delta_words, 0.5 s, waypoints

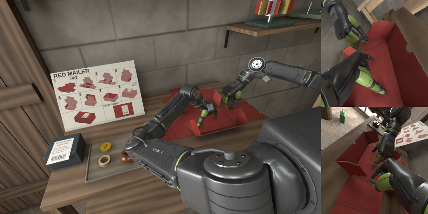R 311 482 645, 0 100 -7, -98 -1 -18, 0, tips 18 38 123, 18 54 123, 7 45 63, -10 43 56, -22 42 51. L 193 525 603, 0 100 1, -86 1 -51, 68, tips 15 11 124, 15 -102 125, 7 -43 74, -10 -40 66, -21 -39 60. Base. Camera 1379, -4 57 82, 100 8 0

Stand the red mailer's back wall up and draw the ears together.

R left 18 up 4 away 67 tipaway 0 open 14t498489501i498512501m500499509r500497508l501497504 L left 1 down 17 near 3 tipnear 1 ccw 1 tipleft 1 close 14t501486504i502513503m500500500r500500500l500500500 B500500500
